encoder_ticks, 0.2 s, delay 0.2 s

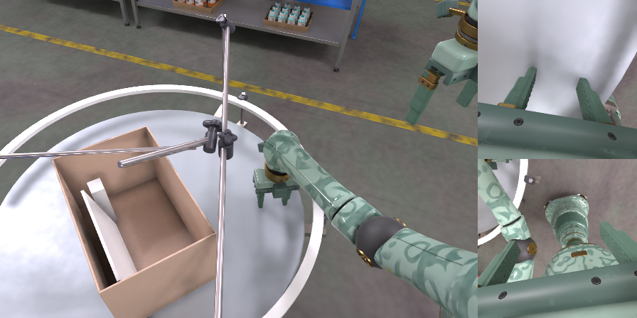R joints 122 7 -93 95 -94 107 -128, 348 36 418, 0 0 -100, 0 -100 0, 110. L joints 39 -14 21 59 121 111 117, 527 215 12, 1 0 -100, -28 -96 0, 56. Torso joints 484. Camera 72 556 789, 60 -31 -74, -42 -91 3
3437,2124,986,3125,977,3265,597,110,2491,1892,2282,2725,3426,3316,3382,56,484

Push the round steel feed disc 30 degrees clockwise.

3438,2122,986,3122,977,3265,597,110,2328,1924,2233,2958,3419,3446,3117,56,484
